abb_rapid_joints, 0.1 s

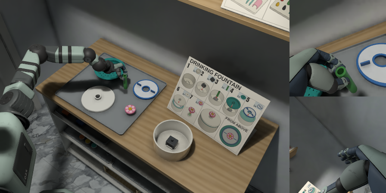R joints 136 123 51 132 9 -2 -11, 445 -334 341, 54 83 16, 83 -55 4, 81, tips 13 -10 103, 18 89 104, 3 90 105, -11 90 102. L joints 112 89 58 92 44 27 -20, 481 580 89, 38 -16 -91, -39 -92 0, 14, tips 13 -26 104, 20 -53 105, 5 -53 105, -8 -34 52. Torso joints 674. Camera 503 -506 1193, 5 65 -76, 100 -8 0
T_ROB_R: MoveAbsJ [135.9,122.5,51.3,131.6,8.8,-2.1,-11.4], vmax, fine, tool0;
T_ROB_R: g_MoveTo 80.6;
T_ROB_R: Set_thumb [12.5,-10.3,103.3];
T_ROB_R: Set_index [17.8,89.0,104.3];
T_ROB_R: Set_middle [3.3,89.6,105.3];
T_ROB_R: Set_ring [-10.6,89.9,102.2];
T_ROB_L: MoveAbsJ [112.2,89.0,57.7,91.9,44.5,26.7,-20.1], vmax, fine, tool0;
T_ROB_L: g_MoveTo 14.1;
T_ROB_L: Set_thumb [12.8,-26.0,104.4];
T_ROB_L: Set_index [20.3,-52.6,105.5];
T_ROB_L: Set_middle [5.2,-52.8,105.2];
T_ROB_L: Set_ring [-8.5,-33.9,51.5];
Set_torso [673.8];

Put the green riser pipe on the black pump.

T_ROB_L: MoveAbsJ [113.7,89.5,58.9,92.2,47.0,26.7,-20.3], vmax, fine, tool0;
T_ROB_L: g_MoveTo 0.6;
T_ROB_L: Set_thumb [15.1,-48.0,96.3];
T_ROB_L: Set_index [18.1,-40.9,101.5];
T_ROB_L: Set_middle [4.5,-40.9,100.2];
T_ROB_L: Set_ring [-8.5,-33.9,50.6];
